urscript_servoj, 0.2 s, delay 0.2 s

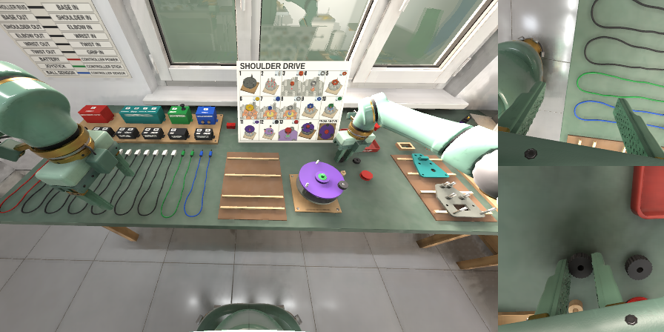R joints 92 41 -88 61 -124 94 -18, 636 -355 17, -1 0 -100, 16 -99 -1, 25. L joints 111 72 -88 132 -123 115 106, 410 298 172, 0 0 -100, 100 -9 0, 77. Torso joints 189. Base. Head 0 51. Camera 212 0 495, 63 0 -78, 0 -100 0
servoj([1.6011, 0.7205, -1.5367, 1.0644, -2.1584, 1.6483, -0.3057]) # right
rq_move(198) # right
servoj([1.9383, 1.2622, -1.5436, 2.2955, -2.1406, 2.0115, 1.8508]) # left
rq_move(77) # left
set_torso([0.189])
set_base([0.000, 0.000, 0.0000])
set_head([-0.0002, 0.8907])

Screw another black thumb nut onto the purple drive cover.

servoj([1.7007, 0.7620, -1.6003, 1.2218, -2.1397, 1.7028, -0.6520]) # right
rq_move(255) # right
set_base([0.000, 0.000, -0.0002])
